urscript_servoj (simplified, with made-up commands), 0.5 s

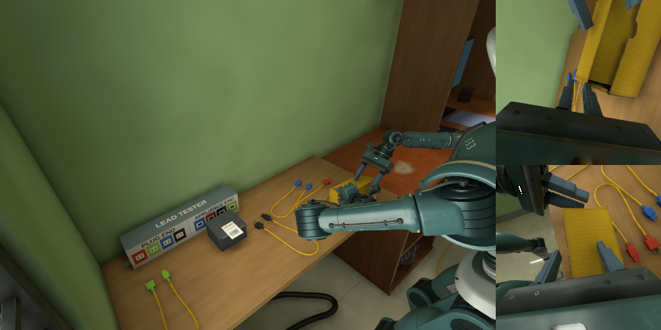R joints 41 43 -55 105 -99 64 140, 435 -80 116, 6 63 -77, 100 -9 1, 66. L joints 66 34 -114 114 -22 -60 27, 466 27 102, 82 -42 -38, -43 -3 -90, 18. Torso joints 450. Base. Camera -38 779 814, 71 -46 -54, -59 -80 -9
right: servoj([0.7209, 0.7534, -0.9579, 1.8389, -1.7285, 1.1170, 2.4407])
right: rq_move(101)
left: servoj([1.1575, 0.5873, -1.9944, 1.9942, -0.3905, -1.0487, 0.4775])
left: rq_move(214)
set_torso([0.450])
set_base([0.000, 0.000, 0.0000])

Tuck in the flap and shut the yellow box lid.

right: servoj([0.6991, 0.7494, -0.9675, 1.8246, -1.7361, 1.0978, 2.4229])
right: rq_move(102)
left: servoj([1.1554, 0.5785, -1.9993, 1.9762, -0.3737, -1.0399, 0.4739])
left: rq_move(208)
